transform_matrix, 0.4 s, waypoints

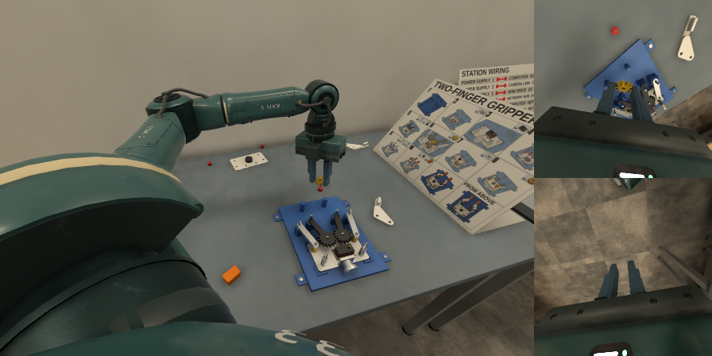R 329 -350 170, 0 0 -100, 48 88 -1, 18. L 488 281 112, 0 -18 -98, 16 -97 17, 28. Base. Head 46 40. Camera 88 61 483, 53 55 -64, 72 -69 0
right matrix: -0.877 0.481 -0.003 0.329 0.481 0.877 -0.005 -0.350 0.000 -0.006 -1.000 0.170; gripper: 0.018
left matrix: 0.986 0.164 -0.003 0.488 0.161 -0.971 -0.177 0.281 -0.032 0.174 -0.984 0.112; gripper: 0.028
base: 0.000 0.000 0.000
head: 0.809 0.701

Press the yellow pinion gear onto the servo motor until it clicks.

left matrix: 0.656 0.751 -0.076 0.448 0.684 -0.634 -0.362 0.196 -0.320 0.185 -0.929 0.113; gripper: 0.017
